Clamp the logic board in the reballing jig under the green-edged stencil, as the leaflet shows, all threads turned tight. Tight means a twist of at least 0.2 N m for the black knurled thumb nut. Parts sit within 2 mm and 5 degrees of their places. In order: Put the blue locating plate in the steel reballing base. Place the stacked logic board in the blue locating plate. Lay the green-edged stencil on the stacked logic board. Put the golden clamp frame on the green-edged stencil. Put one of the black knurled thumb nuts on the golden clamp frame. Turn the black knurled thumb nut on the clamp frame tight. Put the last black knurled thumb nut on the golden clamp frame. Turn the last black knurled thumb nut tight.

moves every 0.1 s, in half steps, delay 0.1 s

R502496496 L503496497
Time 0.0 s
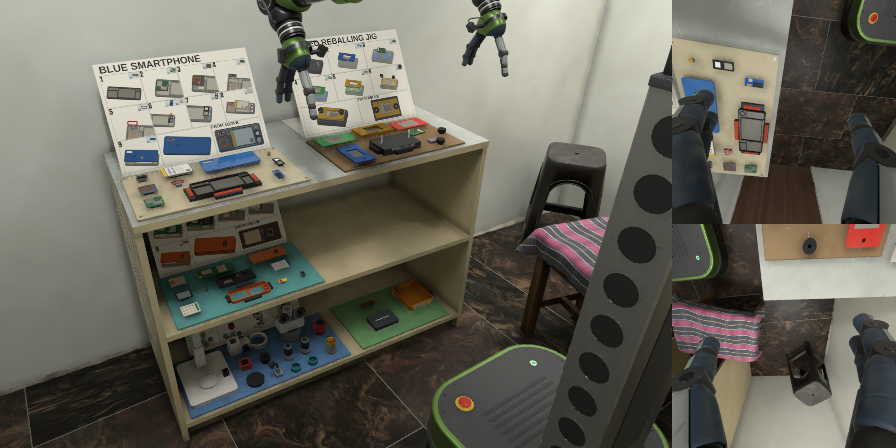C532 R609601634500600500447500585126t500425646i512574647m488574647e636515576 L477601547500600500554500416126t500575645i512426647m488426647e525516503

B503500500
B509499500
R501498499 B518498500
B528498500
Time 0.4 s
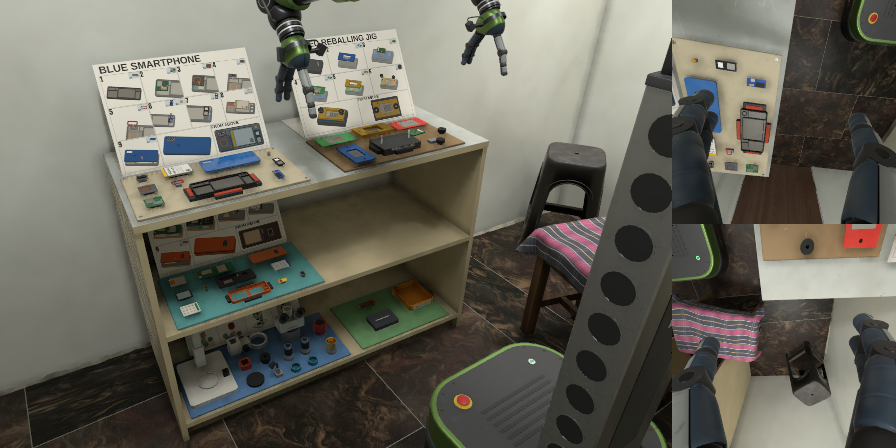C532 R607600638500600500447500585126t500425646i512574647m488574647e634514580 L475600551500600500554500416126t500575645i512426647m488426647e523515507

B535498500
B540497500
B543496500
B544496500
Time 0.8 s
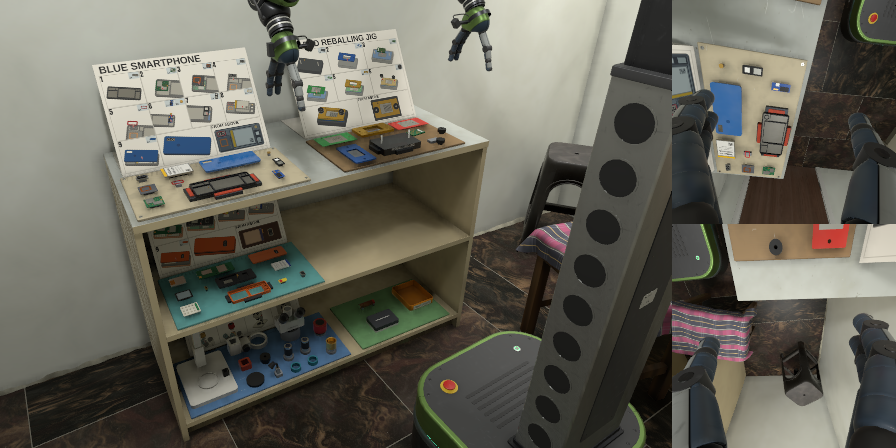C532 R597601656501600500447501585126t500425646i512574647m488574647e626514596 L466601568500600500554499416126t500575645i512426647m488426647e515515523

B543497500
L506496492 B540497501
B535497501
B528498500
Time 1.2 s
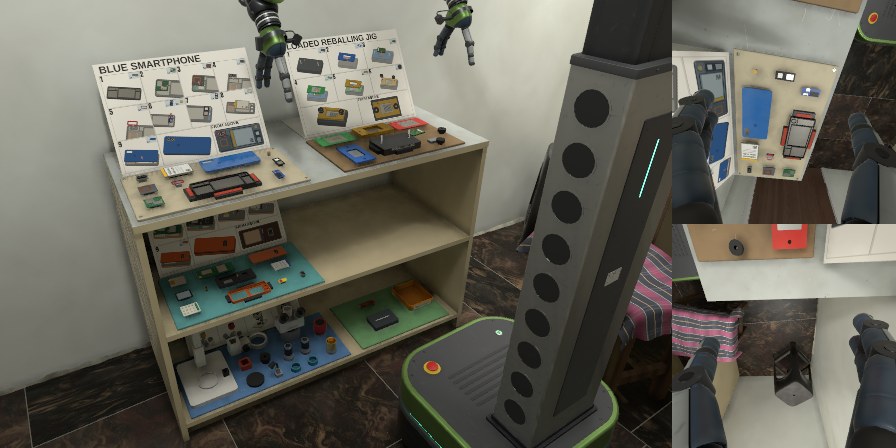C532 R590601669500600500446500584126t500425646i512574647m488574647e618515611 L459601581500600500554499416126t500575645i512426647m488426647e507516537

B519499500
B510499500
hold
hold
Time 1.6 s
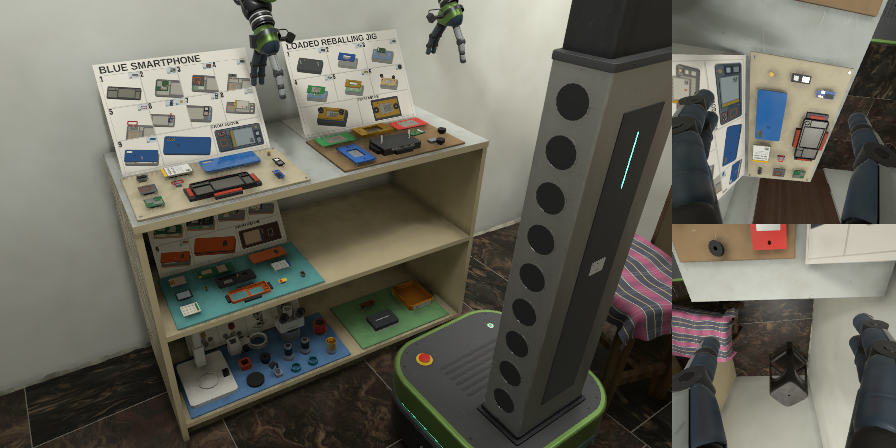C532 R588601674500600500446501584126t500425646i512574647m488574647e616515615 L456601586500600500554500416126t500575645i512426647m488426647e505517542

hold
hold
hold
hold
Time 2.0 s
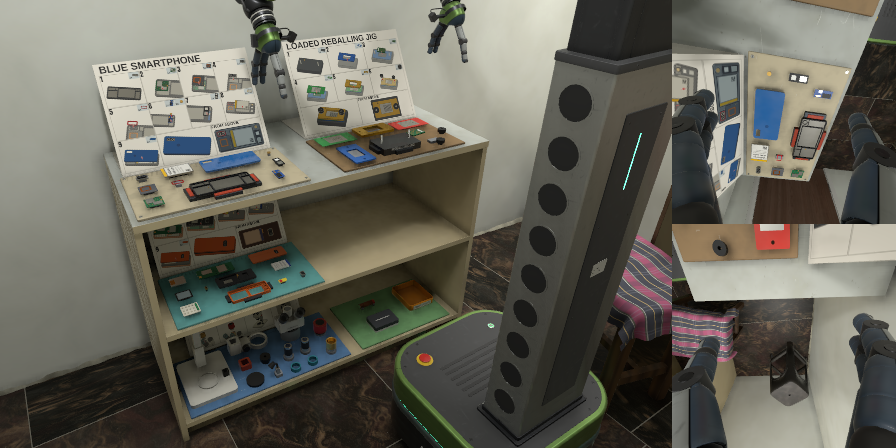C532 R588600673500600500446500584126t500425646i512574647m488574647e615514616 L456601586500600500554500416126t500575645i512426647m488426647e504515542

hold
hold
hold
hold
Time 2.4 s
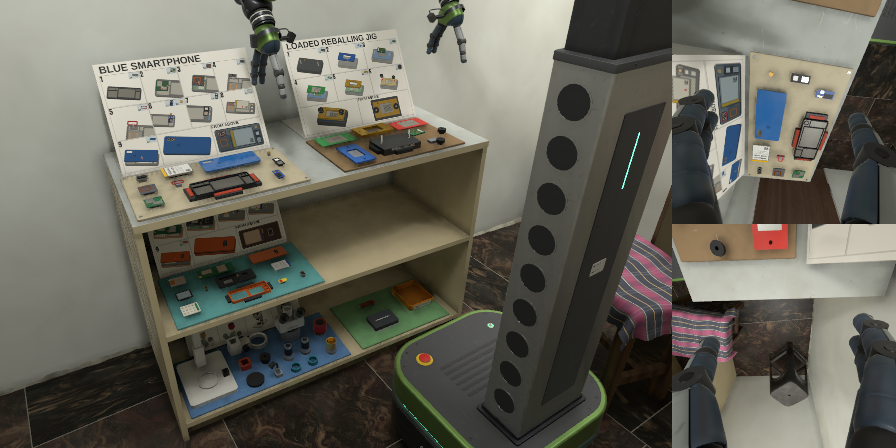C532 R588600674500600500446500584126t500425646i512574647m488574647e615515615 L456601586500600500554500416126t500575645i512426647m488426647e505516542

L503496497
hold
hold
hold
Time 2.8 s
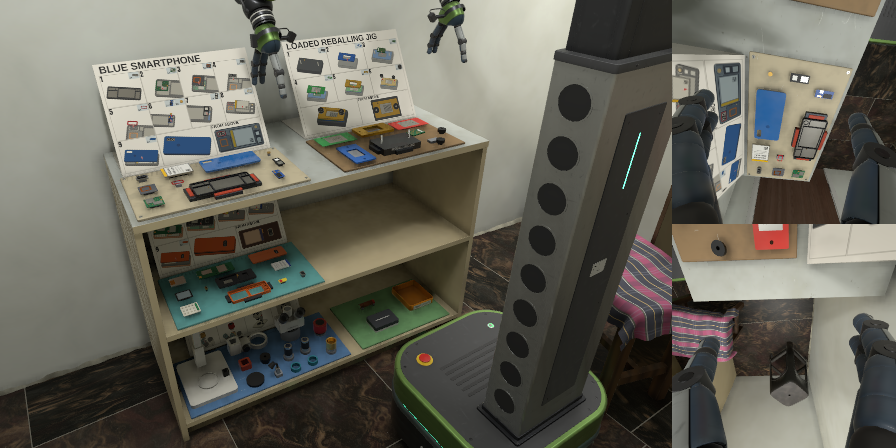C532 R588600674500600500446500584126t500425646i512574647m488574647e615514616 L456601586500600500554500416126t500575645i512426647m488426647e504515543

hold
hold
hold
hold
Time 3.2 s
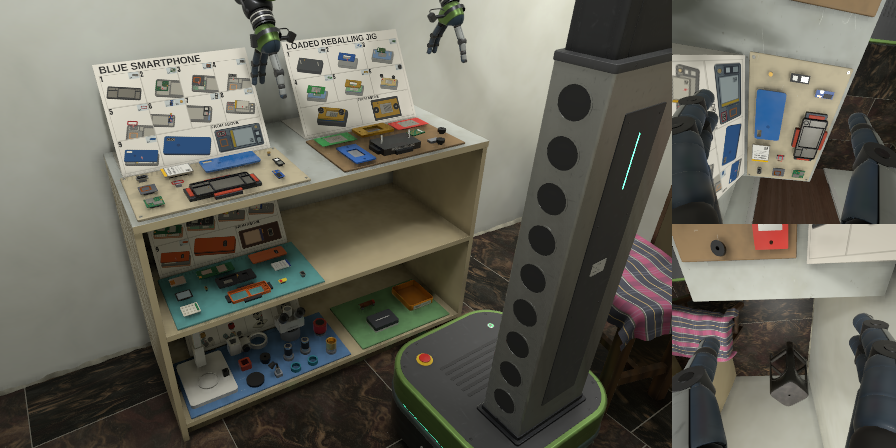C532 R588600673500600500446500584126t500425646i512574647m488574647e615515615 L456601586500600500554500416126t500575645i512426647m488426647e504516542

R499506490500506500500t500504500i500496500m500496500 L509506497496506496500t500496500i500504500m500504500
R496518484500514500500t500512500i500488500m500488500 L518514499493514493500t500488500i500512500m500512500
R491532470503528503500 L535528497496528496500t500488500i500512500m500512500
R487540460507540504500t500511499i500490499m500490499 L551540496500540500500t500489500i500511500m500511500
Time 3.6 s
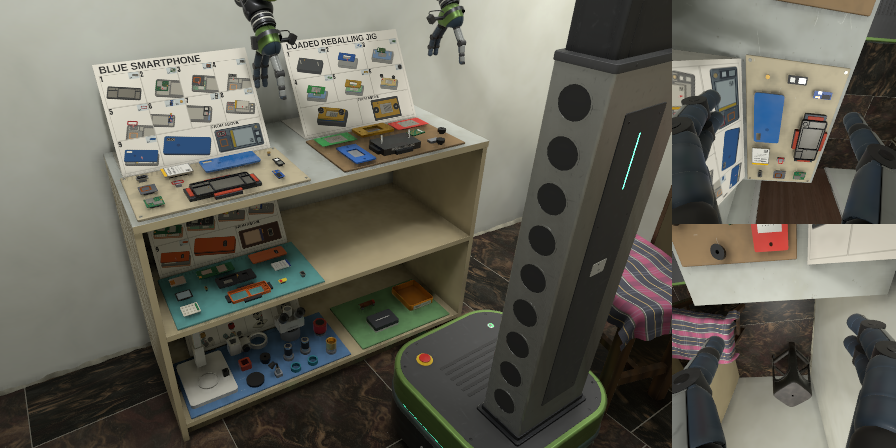C532 R587603672500600500452500588111t500435646i512563647m488563647e615515615 L458603586503600497548496412111t500565646i512437647m488437647e503511546

R486546450508548506500t500511499i500489499m500489499 L564550492506548503500t500489500i500511500m500511500
R482544440504560504500t500511500i500489500m500489500 L577556491507560504500t500489500i500511500m500511500
R473540424499580501500t500512500i500488500m500488500 L601568491506578503500t500489500i500511500m500511500
R465532413493596498500t500513497i500487497m500487497 L621568491504596502500i500505500m500505500
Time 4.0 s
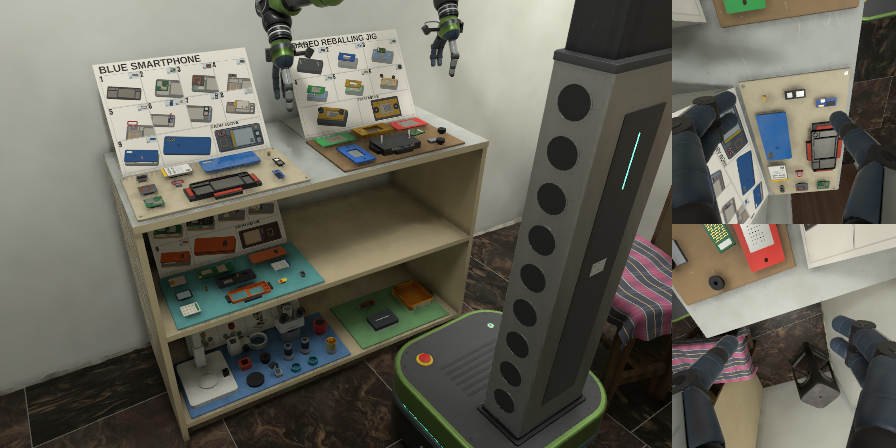C532 R584611663499600503483496599085t500448645i512551647m488551647e619525606 L470613586501600500517499402086t500552646i512449647m488449647e517526540

R462520407492600500500t500512493i500488493m500488493 L633552493503608500500t500499500i500501500m500501500
R469508417496588501500t500513486i500487486m500487486 L636530493501614501500t500494500i500505500m500505500
R478500436497564503500t500512487i500488487m500488487 L638512492501616501500t500482498i500515499m500515499
R489496459499540501500t500511491i500489491m500489491 L636502490501612501500t500496500i500503500m500503500
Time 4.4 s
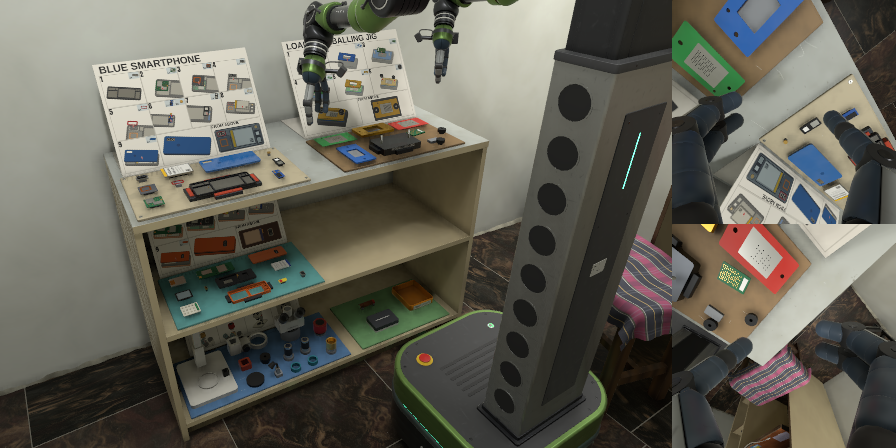C532 R578613649501600501535499594047t500467632i512531632m488531632e625535593 L494620585501600500449501414063t500539645i512459647m488459647e537539527

R494498479t500505498i500498499m500498499 L626498491500606500500t500505500i500497500m500497500
R497500491499508501500t500500499i500497499m500497499 L606498494500588500500i500493500m500493500
Rt500504498i500497499m500497499 L575500495500564500500
Rt500512494i500491496m500491496 L544500497501538499500
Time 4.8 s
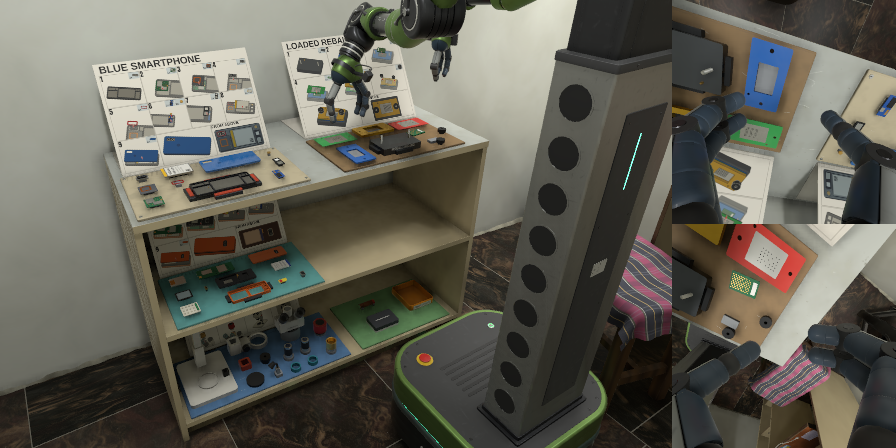C532 R577613647500600500540500591040t500470630i512528631m488528631e626536590 L510620584500600500417500444076t500547646i512454647m488454647e548545514

Rt500503499i500498499m500498499
Rt500498502i500501501m500501501
Rt500495503 L503498497
Ri500502501m500502501
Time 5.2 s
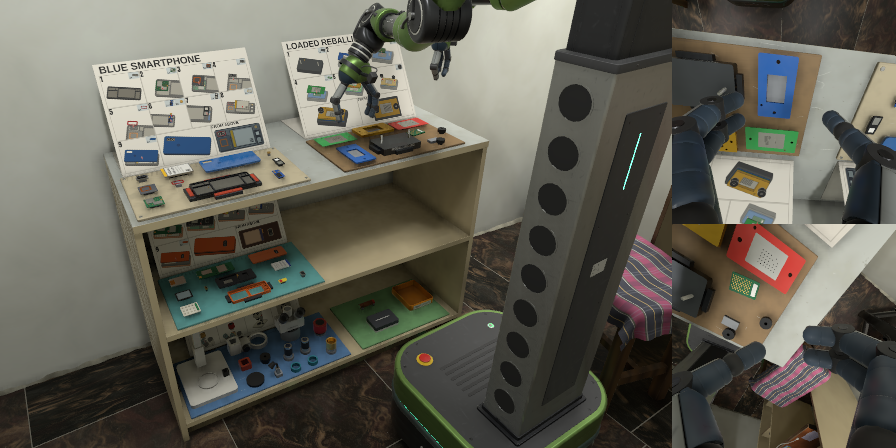C532 R577613648500600500540500591035t500473629i512525631m488525631e626536590 L512620585501600500413501451077t500548646i512453647m488453647e549546511

hold
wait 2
R500502497 L501502499
R500514497e499516501 L501516499e500516503
R500532497e499534501 L501534499e500534503
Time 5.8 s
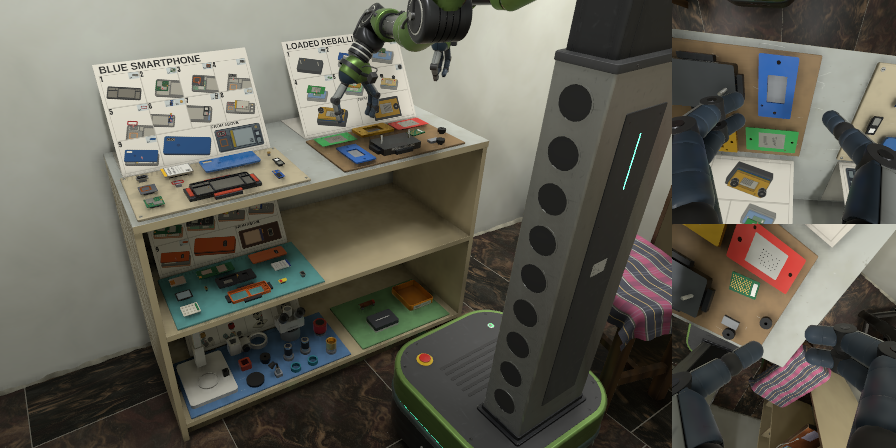C532 R577615648500600500540500591036t500473630i512526631m488526631e626537590 L512621584501600500413501451077t500548646i512453647m488453647e549546511

R501548499e499548501 L501550499e500550503
R501554499e498554504 L501554499e500554503
R501550499e499552501 L500550500e500554503
R500534497e499538501 L500534497e500540503
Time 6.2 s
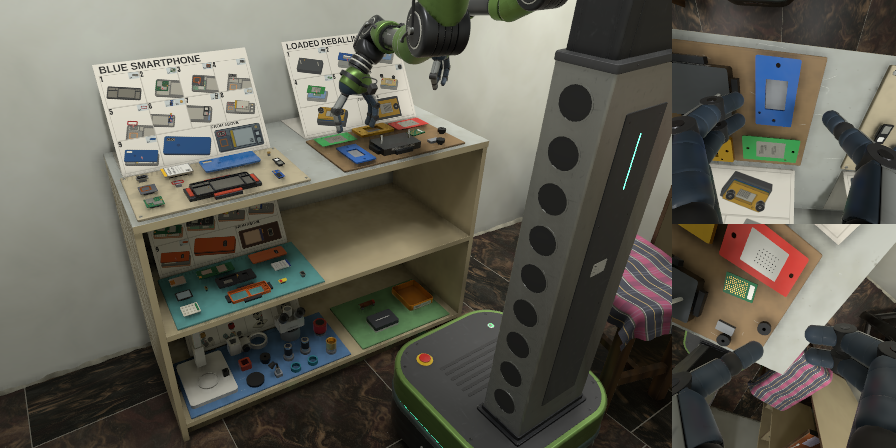C532 R577623648500600500540500591036t500473630i512526631m488526631e626545590 L512630585501600500413501451077t500548646i512453647m488453647e549554511

hold
R500504497
L500502497
hold
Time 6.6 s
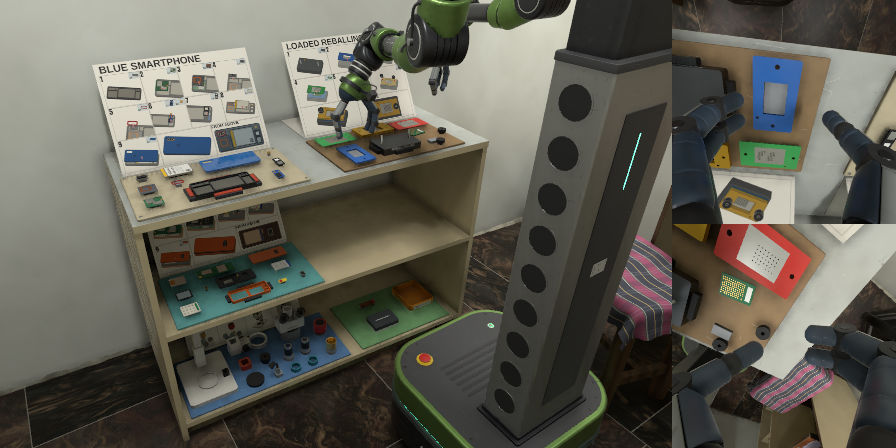C532 R577625647500600500540500591036t500473630i512526631m488526631e626548590 L512631584501600500413501451077t500548646i512453647m488453647e549557511

hold
hold
L503504503
L505512506
L508528514500502500500
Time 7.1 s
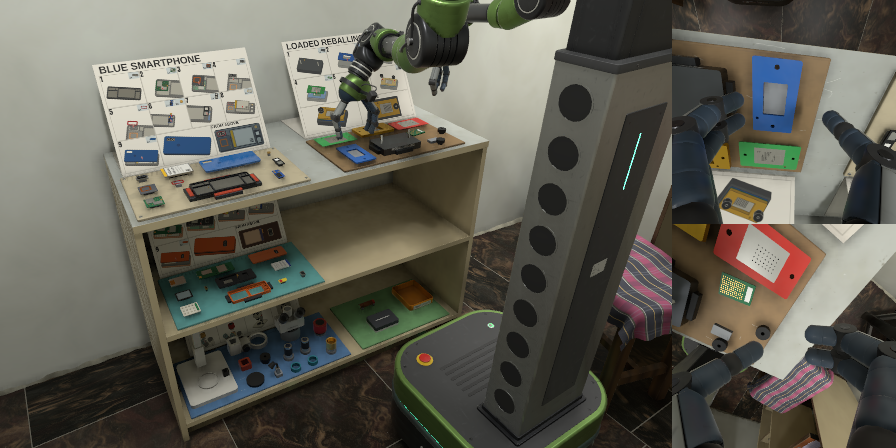C532 R577625647500600500540500591036t500473630i512526631m488526631e626548590 L512632585501600500413501451077t500548646i512453647m488453647e549557512

L511540520
L508540520500502503500
L508532514
L504518507
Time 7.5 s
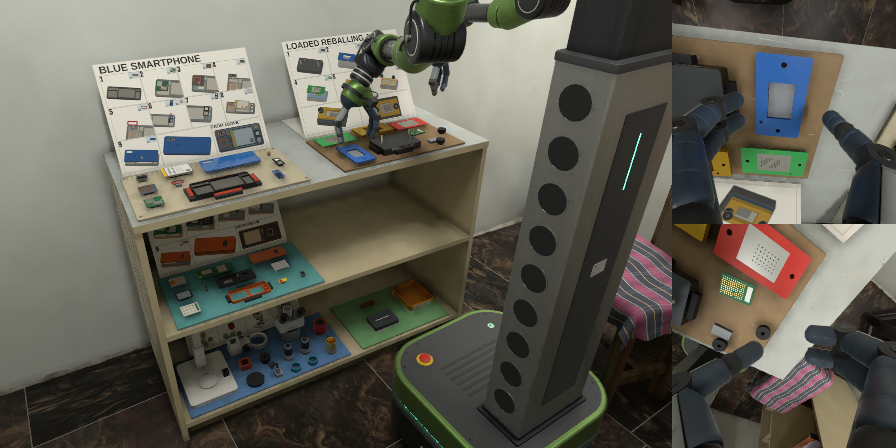C532 R577625647500600500540500591036t500473630i512526631m488526631e626548590 L514638588500600500413500451077t500548646i512453647m488453647e548556517

hold
hold
hold
hold
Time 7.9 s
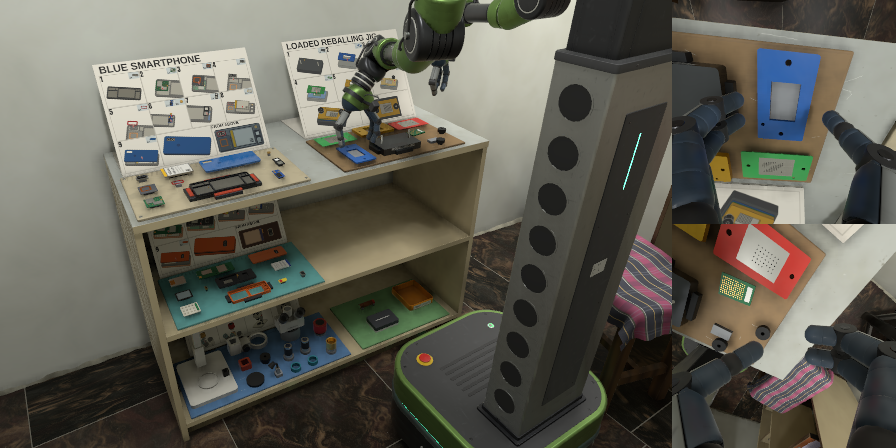C532 R577625647500600500540500591036t500473630i512526631m488526631e626548590 L514639589500600500413500451077t500548646i512453647m488453647e548556517

R501500499 L500500500
R501508499e498506504 L500506500e498508504
R501518499e498516504 L501518499e500518503
R500524497e497524503 L500524497e499526501
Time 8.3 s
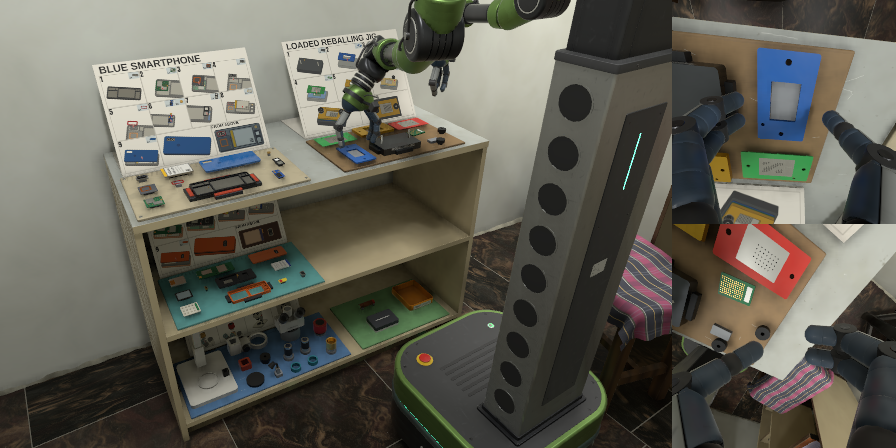C532 R577626647500600500540500591036t500473630i512526631m488526631e626549590 L514640589500600500413500451077t500548646i512453647m488453647e548557517

R499518499e497520503 L500520497e499522501
hold
hold
hold
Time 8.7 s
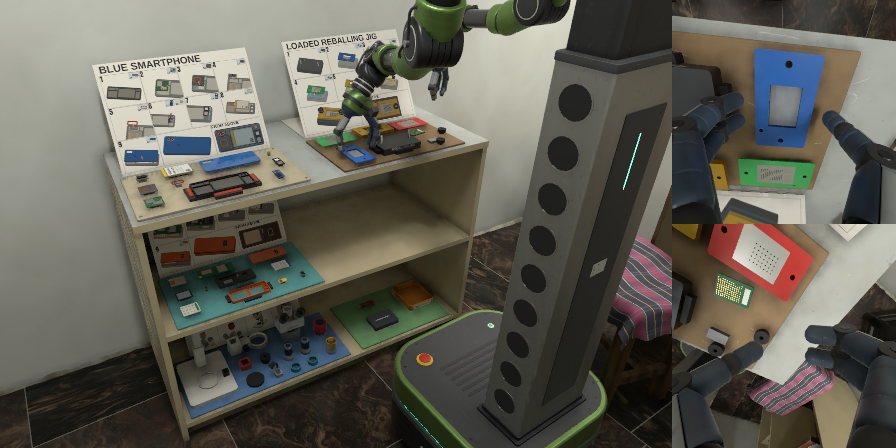C532 R577628647500600500540500591036t500473630i512526631m488526631e626552590 L514643589500600500413500451077t500548646i512453647m488453647e548559517

hold
L501500499
R501498499 L501502499501502499500
L501504499
L500508497
L500510497
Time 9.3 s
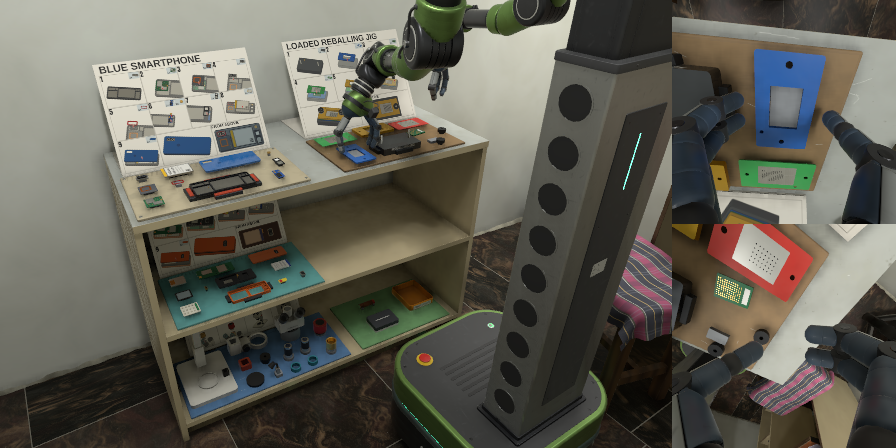C532 R577628648500600500540500591036t500473630i512526631m488526631e626552590 L514644589501600501412501452077t500548646i512453647m488453647e548559517

L501512499
L501512499
L501512499
L501512499
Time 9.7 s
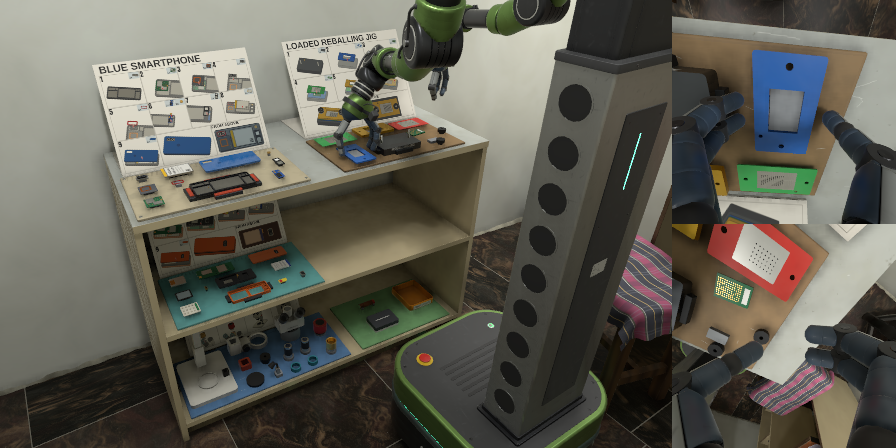C532 R577628648500600500540500591036t500473630i512526631m488526631e626552590 L514646589501600501412501452077t500548646i512453647m488453647e548559518

L500512497
L500512497
L500512497
L501512499
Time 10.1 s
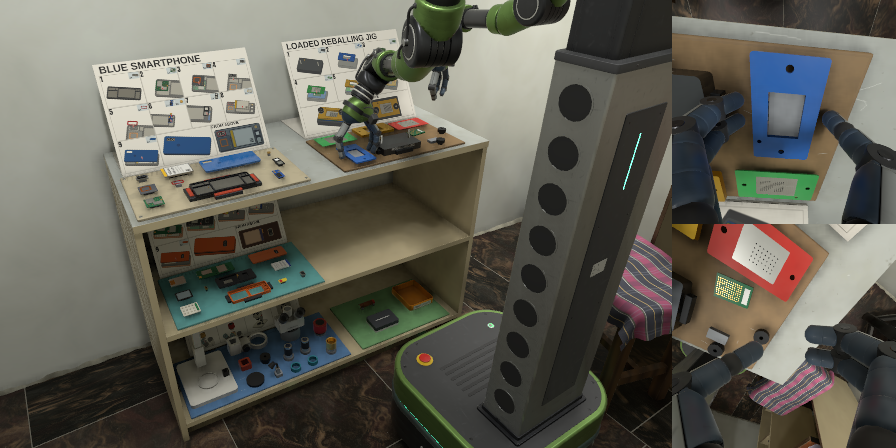C532 R577628648500600500540500591036t500473630i512526631m488526631e626552590 L514648589501600501412501452077t500548646i512453647m488453647e548559519

L501512499
hold
L500498497
hold
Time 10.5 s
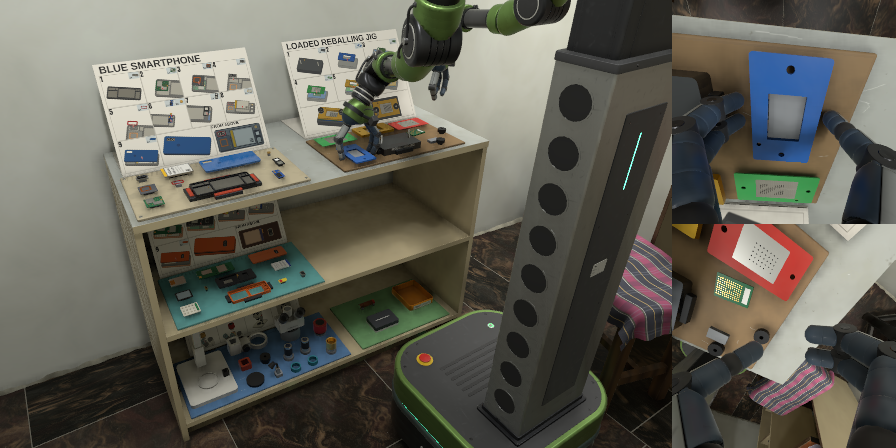C532 R577628647500600500540500591036t500473630i512526631m488526631e626552590 L514649589500600501412501452077t500548646i512454646m488454646e548559519

Li500499500
hold
hold
Lt500501500
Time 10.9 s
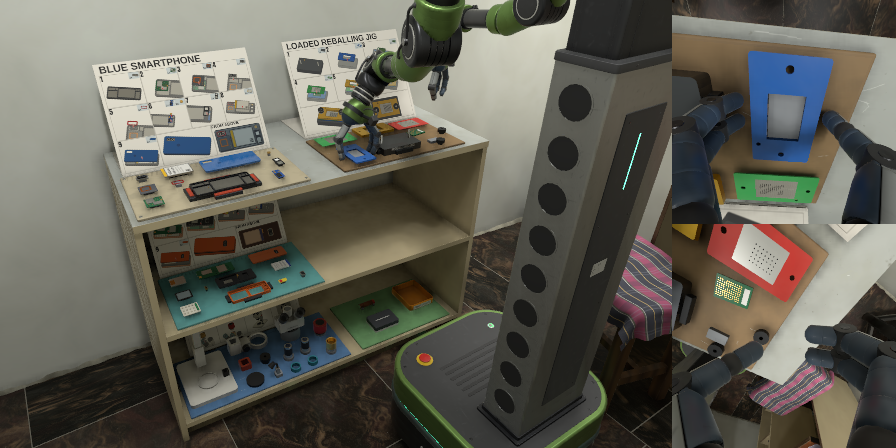C532 R577628648500600500540500591036t500473630i512526631m488526631e626552590 L514649589500600501412501452078t500548646i512453646m488453647e548559519

Lt500493500i500508500m500508500
Lt500488500i500512500m500512500
Lt500488500i500512500m500512500
Lt500498500i500502500m500502500
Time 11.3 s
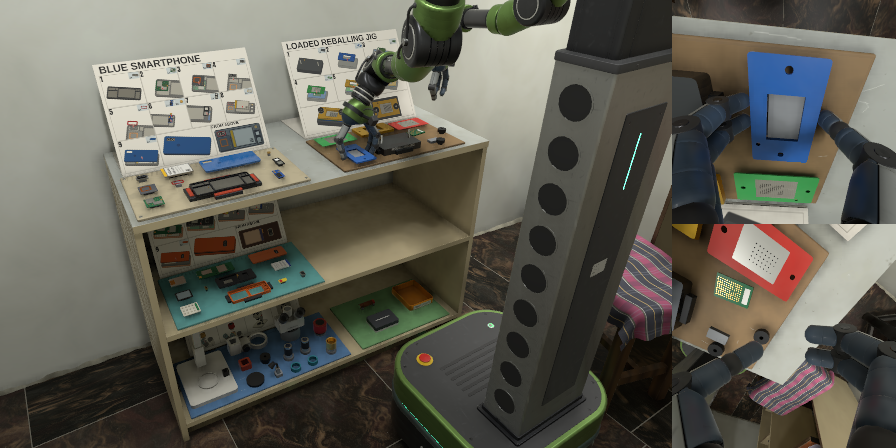C532 R577628648500600500540500591036t500473630i512526631m488526631e626552590 L514649589501600501412501452063t500541646i512461647m488461647e548559519

Lt500494499i500504500m500504500
Lt500488498i500508499m500508499
Lt500485498i500511499m500511499
Lt500487498
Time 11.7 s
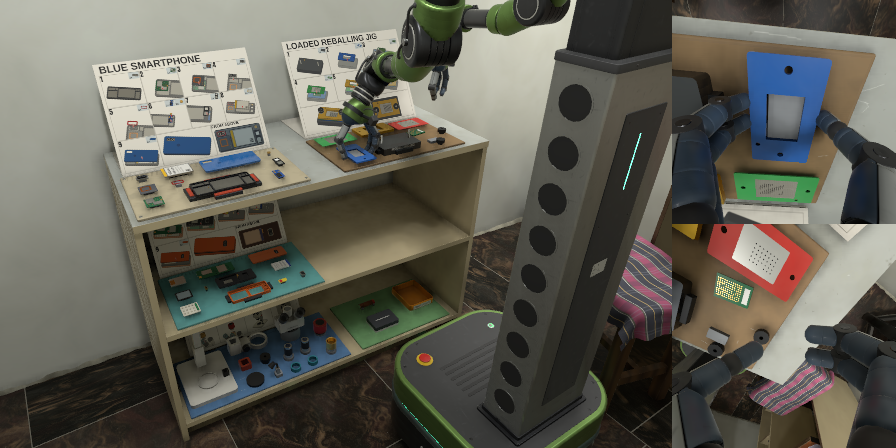C532 R577628648500600500540500591036t500473630i512526631m488526631e626552590 L514649589501600501412501452061t500539645i512461647m488461647e548559519

Lt500485497i500513498m500514498
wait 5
L500498497
hold
hold
R500498497501494501500 L500490497
R500498497506484503500 L501478499500498500500
R502498496511462506500 L507454502500490500500
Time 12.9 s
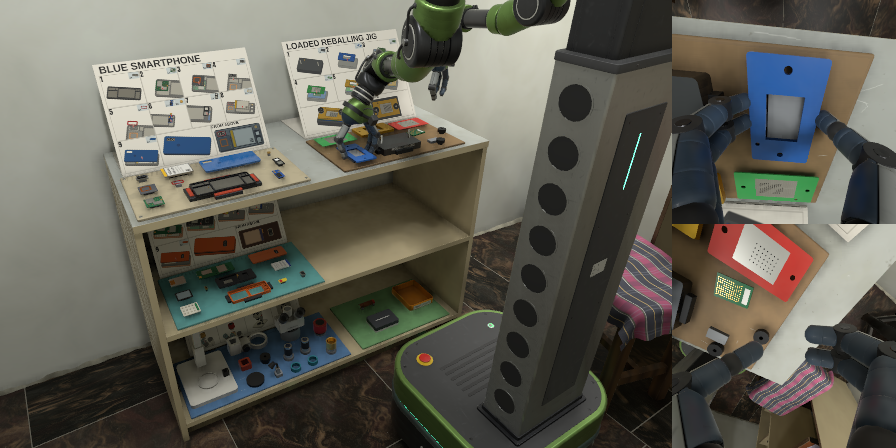C532 R577628648499600501538500593036t500473630i512526631m488526631e626552590 L514647588501600501412501452061t500539645i512461647m488461647e548559518

R502498496520440509500 L514434506500480500500
R503498494528418509500 L531430515500456500500
R503500494535404508500 L546438526501432499500
R503500494538402505500 L558456533510412499500
